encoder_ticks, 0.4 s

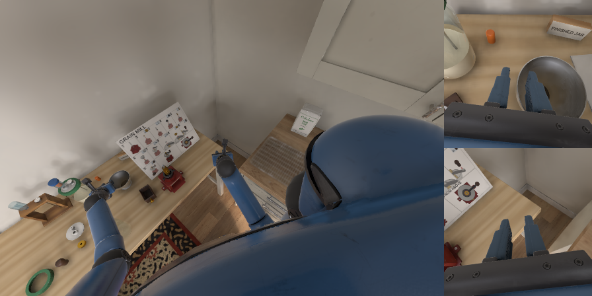R joints -4 -13 123 -21 -63 -155, 514 -271 204, 72 -26 -64, -33 -94 0, 23. L joints 15 21 59 17 -31 159, 713 334 80, 76 6 -64, 7 -100 0, 28. Torso joints 815. Base. Camera 110 -63 894, 51 -28 -82, -49 -87 -1
1998,1895,3450,1809,1327,282,23,2219,2285,2719,2246,1696,3852,28,815,0,0,2048

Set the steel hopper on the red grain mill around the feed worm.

1998,1894,3451,1808,1327,282,23,2221,2287,2717,2250,1691,3851,0,815,0,0,2048
